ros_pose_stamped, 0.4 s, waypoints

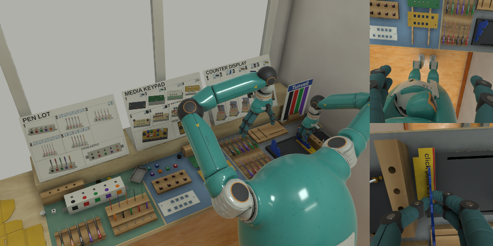R 415 -501 67, 6 2 -100, 1 100 2, 0, tips 0 -8 144, 12 7 146, -12 7 146. L 299 -57 392, 0 0 -100, 0 -100 0, 126, tips 0 75 145, 12 -74 147, -12 -74 147. Base. Camera -497 682 1259, 69 -36 -63, -46 -89 0
right_pose: {position: {x: 0.4146, y: -0.5012, z: 0.0665}, orientation: {x: 0.006, y: 1.000, z: 0.008, w: 0.028}}
right_gripper: {position: 0.0000}
right_thumb: {thumb_x: 0.0000, thumb_y: -0.0079, thumb_z: 0.1440}
right_index: {index_x: 0.0115, index_y: 0.0071, index_z: 0.1456}
right_middle: {middle_x: -0.0115, middle_y: 0.0071, middle_z: 0.1460}
left_pose: {position: {x: 0.2987, y: -0.0570, z: 0.3918}, orientation: {x: 1.000, y: 0.001, z: 0.001, w: 0.000}}
left_gripper: {position: 0.1261}
left_thumb: {thumb_x: 0.0000, thumb_y: 0.0751, thumb_z: 0.1454}
left_index: {index_x: 0.0115, index_y: -0.0740, index_z: 0.1466}
left_middle: {middle_x: -0.0115, middle_y: -0.0740, middle_z: 0.1466}
base: {forward: 0.0000, left: 0.0000, turn_left: 0.000}

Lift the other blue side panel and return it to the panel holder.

right_pose: {position: {x: 0.4146, y: -0.5012, z: 0.0705}, orientation: {x: 0.005, y: 1.000, z: 0.008, w: 0.029}}
right_thumb: {thumb_x: 0.0000, thumb_y: 0.0117, thumb_z: 0.1330}
right_index: {index_x: 0.0115, index_y: -0.0083, index_z: 0.1386}
right_middle: {middle_x: -0.0115, middle_y: -0.0083, middle_z: 0.1386}
left_pose: {position: {x: 0.2989, y: -0.0572, z: 0.3917}, orientation: {x: 1.000, y: 0.001, z: 0.001, w: 0.000}}
base: {forward: 0.0000, left: 0.0002, turn_left: 0.000}
